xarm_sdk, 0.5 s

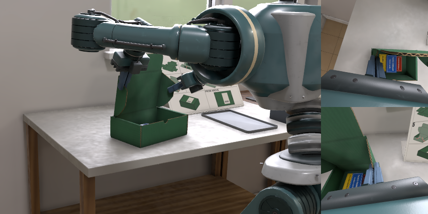R 524 -107 155, 86 16 -49, 19 -98 2, 2. L 536 113 190, 45 -3 -89, -13 -99 -3, 2. Base. Camera -579 1004 465, 70 -67 -23, -69 -73 3
right.set_servo_cartesian([523.6, -106.7, 154.9, 177.3, -60.8, 13.4])
right.set_gripper_position(18)
left.set_servo_cartesian([535.7, 113.5, 189.8, -178.0, -27.0, -8.6])
left.set_gripper_position(15)
base.move(0.0, 0.0, 0.0)

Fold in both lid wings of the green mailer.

right.set_servo_cartesian([503.1, -96.5, 131.1, 190.5, -78.6, -13.1])
right.set_gripper_position(4)
left.set_servo_cartesian([504.4, 106.8, 167.4, -182.7, -45.2, 8.3])
left.set_gripper_position(1)
